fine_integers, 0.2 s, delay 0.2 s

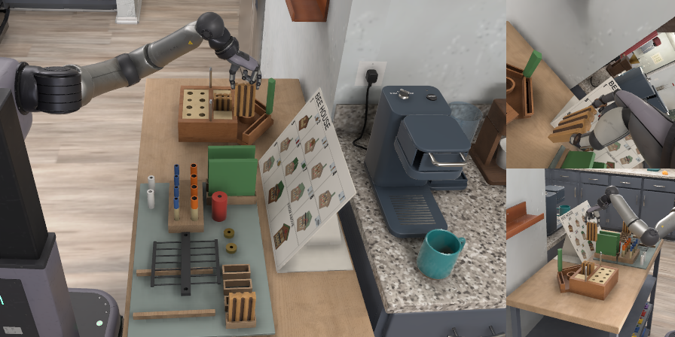R 274 -594 1081, -2 0 -100, 6 -100 0, 34, tips 13 8 105, 13 71 106, 5 38 53, -8 36 47. Base. Camera -1024 -564 1897, 76 -4 -65, 0 -100 6
27404,-59427,108125,-31398,-972,253,3368,1283,807,10477,1296,7103,10562,543,3767,5278,-828,3553,4734,0,0,0

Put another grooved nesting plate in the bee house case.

38437,-55854,107750,-31388,-869,251,1816,1379,2643,10254,1470,5306,10347,543,3769,5269,-827,3561,4737,-1,0,2
